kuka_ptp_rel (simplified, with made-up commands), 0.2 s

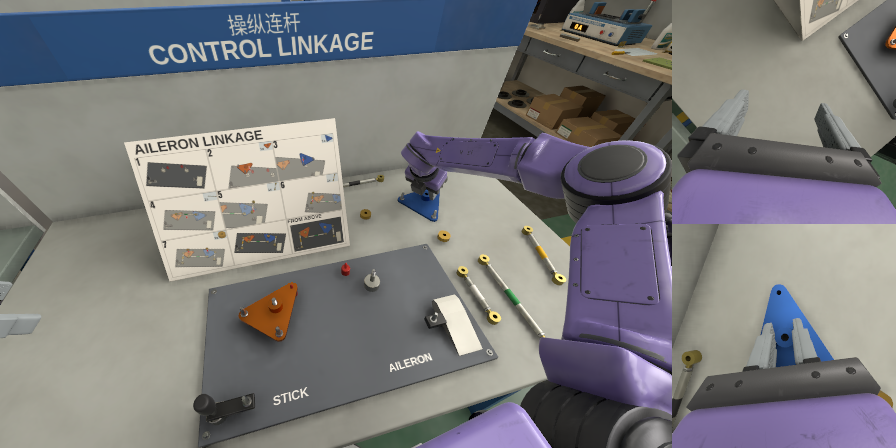R joints 120 47 36 76 65 74 69, 626 -495 28, 24 -46 -86, -88 -47 0, 26. L joints 136 88 57 107 -41 -89 173, 492 367 149, 32 -42 -85, -79 -61 0, 94. Torso joints 685. Base. Head -20 46. Camera 126 -28 543, 65 -24 -72, -34 -94 0

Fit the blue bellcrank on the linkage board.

R: PTP_REL {A1 2.72, A2 0.25, A3 -0.34, A4 0.52, A5 0.31, A6 2.09, A7 -2.11}
R: GRIP(0.0)
L: PTP_REL {A1 0.05, A2 0.19, A3 0.04, A4 0.09, A5 -0.01, A6 -0.11, A7 0.01}
